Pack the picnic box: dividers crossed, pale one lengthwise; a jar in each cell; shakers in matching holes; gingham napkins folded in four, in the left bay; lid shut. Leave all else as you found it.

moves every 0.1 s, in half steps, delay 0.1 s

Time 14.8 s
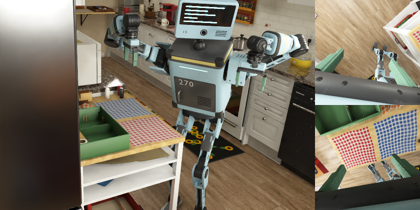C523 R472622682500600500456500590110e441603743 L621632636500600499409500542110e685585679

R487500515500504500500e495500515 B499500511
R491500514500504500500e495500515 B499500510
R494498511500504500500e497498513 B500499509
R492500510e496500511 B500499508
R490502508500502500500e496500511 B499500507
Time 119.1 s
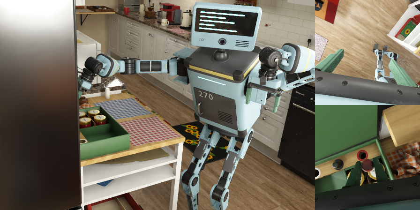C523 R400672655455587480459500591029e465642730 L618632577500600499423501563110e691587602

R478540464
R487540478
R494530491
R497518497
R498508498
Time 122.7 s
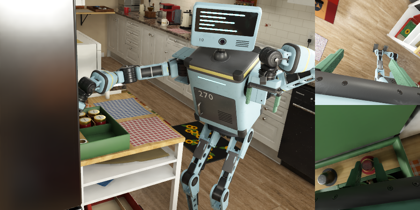C523 R394696646455586478456500590029e467651719 L618632577500600499423500563110e691587602

R500500500
hold
hold
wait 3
R500500500500500500513
hold
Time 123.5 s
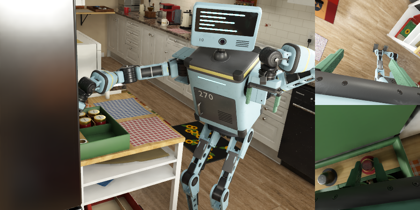C523 R394696646455586478456500590029e467651719 L618632577500600499423500563110e691587602

hold
hold
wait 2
R502492502
R502482502
R505464503
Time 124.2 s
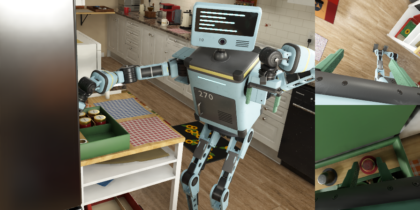C523 R395695646455587478456500590042e466651719 L618632577500600499423500563110e691587602

R510450506
R518436518
R529432530500502500500
R536452543500512500500
R538478551500522500500
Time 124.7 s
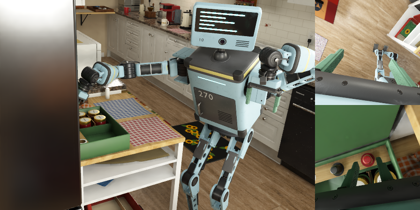C523 R399681650454586478457500590042e465646726 L618632577500600499423500563110e691587602

R544492562502524498500
R553496572502524498503
R558498577500526500500
R558500579500526500500
R558498577500526498500
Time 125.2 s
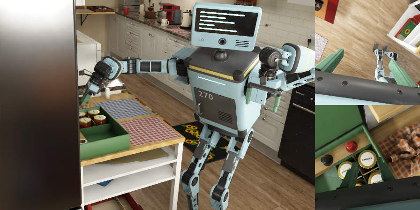C523 R412677667451586489477500597045e466645745 L618632577500600500423500563110e691587602

R558498577500526498500
R558500577502526498500
R558500579502526498500
R556500580500526500500
R552502581500526500500
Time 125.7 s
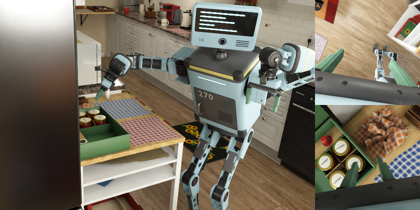C523 R428676688450586501501500600045e471642763 L618632577500600500423500563110e691587602

R540506588502524498500
R524512593502522498500
R510516594500522498500
R500520594500520500500
R496522593500518500500
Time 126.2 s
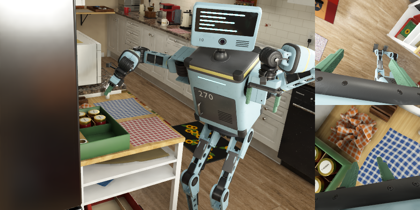C523 R437678712451586512523500597045e481635781 L618632577500600500423500563110e691587602

R494522593500516498500e553474554
R494520593502516498500e551476548
R494520593500518500500e553472544
R494520593500518500500e551472538
R494520593500518500500e550476534
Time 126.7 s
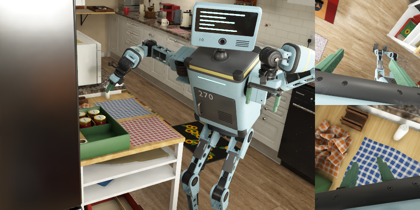C523 R436684738454587520539500592045e496626796 L618632577500600499423500563110e691587602

R494520593500518500500e547478529
R495520591500516500500e542480522
R495516579500514500500e535486519
R497514560500512500500e525492513
R496508540500508500500
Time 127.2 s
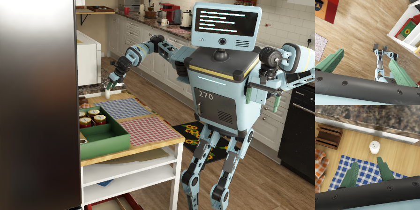C523 R435690762458587526553500585045e508621803 L618632577500600499423500563110e691586602

R499504523502504500500
R499502513
hold
R500500500
hold
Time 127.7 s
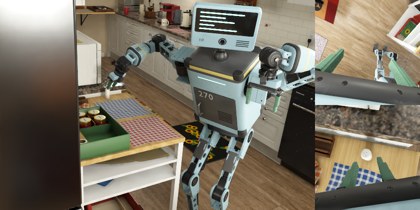C523 R435691769459587529556499583045e510620804 L618632577500600499423500563110e691587602

hold
R498504500
R493508504
R485514507
R482520510498500500500
R478522513
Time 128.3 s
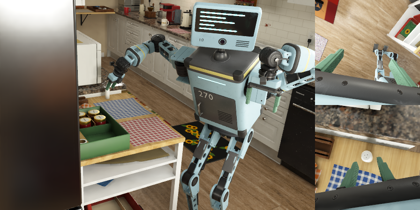C523 R432693770459587529556499583045e509620804 L618632577500600499423500563110e691587602

R478520513
R486514509
R491508506
hold
hold
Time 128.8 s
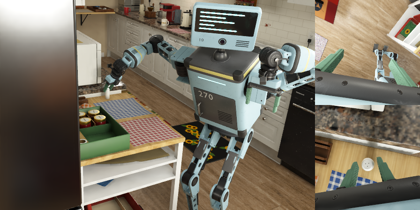C523 R428697772459587528556500583045e507621802 L618632577500600499423500563110e691587602

hold
R500500500500500500460
R498500500500500500460
R500500500500500500463
R500500500
hold
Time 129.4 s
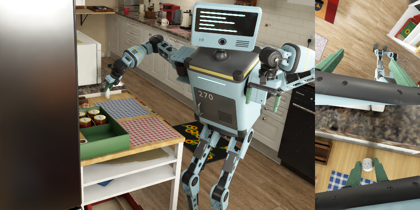C523 R428697773459587528556500583029e507621802 L618632577500600499423500563110e691587602

hold
R502494498
R501486496
R503470493e510502506
R506456490
R509442486
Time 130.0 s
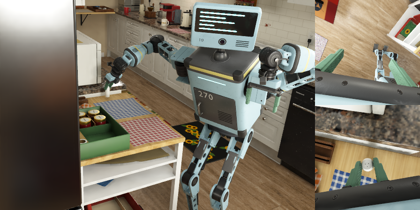C523 R429694772459587528556500583029e508621803 L618632577500600499423500563110e691587602

R510432479
R512430463
R512436444500498500500e484506493
R510458426500490500500e470514486
R507478412500480500500e463514481
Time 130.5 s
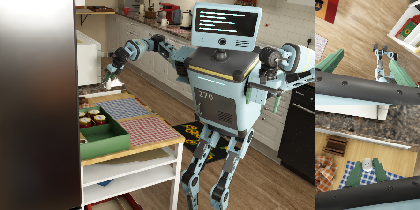C523 R432675761458587527555500584029e508620803 L618632577500600499423500563110e691587602

R506490407500478500500e456518475
R506492405500480500500e448524466
R506494405500482500500
R506492405500482500500
R508492404500482500500
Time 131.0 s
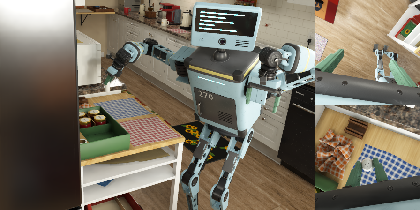C523 R433672735454587519538500592029e495625795 L618632577500600499423501563110e691587602

R508494404500482500500
R506494405500482500500
R506494405500484500500
R502494405498482500500
R497496404498478500500
